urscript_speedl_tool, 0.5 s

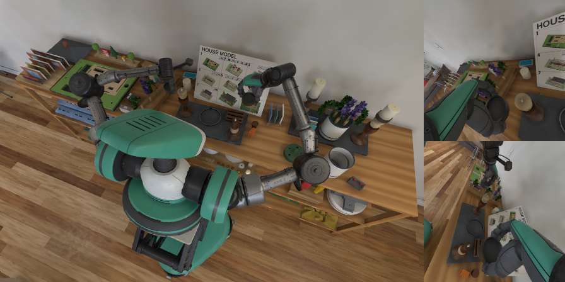R 136 704 606, 0 100 1, -72 0 69, 54, tips 15 8 125, 24 76 125, 6 77 125, -11 43 56, -22 42 51. L -219 762 733, 0 100 0, 48 0 -88, 54, tips 15 -10 124, 24 -78 125, 6 -79 125, -10 -42 56, -22 -42 51. Base. Camera 1815, -2 87 49, 100 2 0

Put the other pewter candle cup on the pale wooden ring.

speedl(in_tool([0.000, 0.000, 0.000, 0.00, 0.00, 0.00]), a=5) # right
rq_move(152) # right
set_thumb([0.000, 0.000, 0.000]) # right
set_index([0.000, 0.000, 0.000]) # right
set_middle([0.000, 0.000, 0.000]) # right
set_ring([0.000, 0.000, 0.000]) # right
set_little([0.000, 0.000, 0.000]) # right
speedl(in_tool([0.068, -0.005, 0.013, 0.00, 0.00, 0.00]), a=5) # left
rq_move(152) # left
set_thumb([0.000, 0.000, 0.000]) # left
set_index([0.000, 0.000, 0.000]) # left
set_middle([0.000, 0.000, 0.000]) # left
set_ring([0.000, 0.000, 0.000]) # left
set_little([0.000, 0.000, 0.000]) # left
set_base([0.000, 0.000, 0.000])
